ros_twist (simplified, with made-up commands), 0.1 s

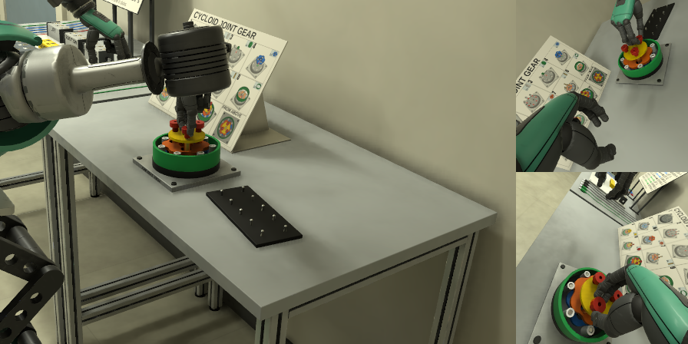R 476 -46 964, 0 0 -100, 29 96 0, 18, tips 14 30 124, 24 63 125, 7 63 126, -10 43 56, -22 42 51. L 432 262 1023, 0 0 -100, -74 67 0, 36, tips 15 -21 125, 24 -72 126, 6 -72 125, -10 -40 66, -21 -39 59. Base. Camera -218 -1182 1469, 56 71 -41, 80 -59 7

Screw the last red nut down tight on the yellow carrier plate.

right_twist: {linear: {x: 0.000, y: 0.000, z: 0.000}, angular: {x: -0.01, y: 0.00, z: -1.35}}
right_gripper: {position: 0.003}
right_thumb: {thumb_x: 0.000, thumb_y: 0.000, thumb_z: 0.000}
right_index: {index_x: 0.000, index_y: 0.000, index_z: 0.000}
right_middle: {middle_x: 0.000, middle_y: 0.000, middle_z: 0.000}
right_ring: {ring_x: 0.000, ring_y: 0.000, ring_z: 0.000}
right_little: {little_x: 0.000, little_y: 0.000, little_z: 0.000}
left_twist: {linear: {x: 0.000, y: 0.000, z: 0.000}, angular: {x: 0.00, y: 0.00, z: 0.00}}
left_gripper: {position: 0.036}
left_thumb: {thumb_x: 0.000, thumb_y: 0.000, thumb_z: 0.000}
left_index: {index_x: 0.000, index_y: 0.000, index_z: 0.000}
left_middle: {middle_x: 0.000, middle_y: 0.000, middle_z: 0.000}
left_ring: {ring_x: 0.000, ring_y: 0.000, ring_z: 0.000}
left_little: {little_x: 0.000, little_y: 0.000, little_z: 0.000}
cmd_vel: {linear: {x: 0.000, y: 0.000}, angular: {z: 0.00}}
